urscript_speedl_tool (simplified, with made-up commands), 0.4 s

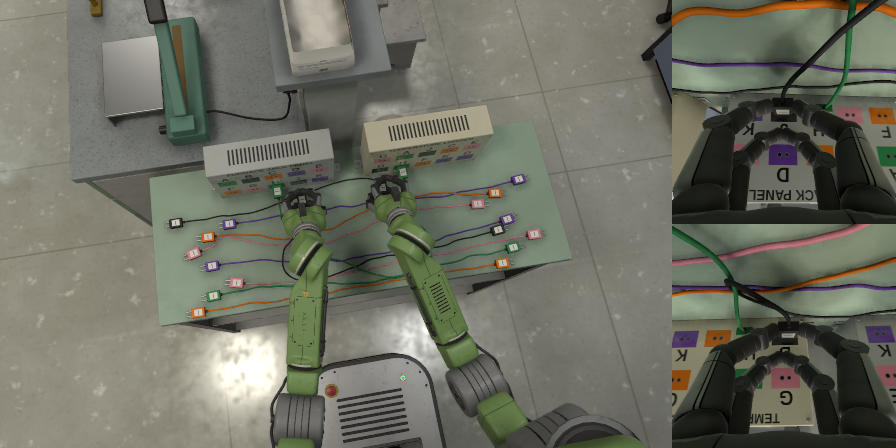R 122 1100 383, -12 68 72, -99 0 -16, 17, tips 19 -11 146, 18 22 146, -18 3 147, -18 -7 147. L -82 1101 350, -13 68 72, -98 0 -18, 17, tips 18 15 146, 18 -18 146, -18 -6 146, -18 3 146. Base. Camera 2014, 0 97 25, 100 0 0

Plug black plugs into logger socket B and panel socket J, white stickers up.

right: speedl(in_tool([0.002, 0.001, 0.004, -0.01, 0.00, -0.01]), a=5)
right: rq_move(251)
right: set_thumb([0.000, 0.000, 0.000])
right: set_index([0.000, 0.000, 0.000])
right: set_middle([0.000, 0.000, 0.000])
right: set_ring([0.000, 0.000, 0.000])
left: speedl(in_tool([0.000, -0.001, 0.003, 0.02, 0.00, 0.01]), a=5)
left: rq_move(249)
left: set_thumb([0.000, 0.030, 0.017])
left: set_index([0.000, -0.042, 0.026])
left: set_middle([0.000, -0.039, 0.031])
left: set_ring([0.000, 0.039, 0.031])
set_base([0.000, 0.000, 0.000])
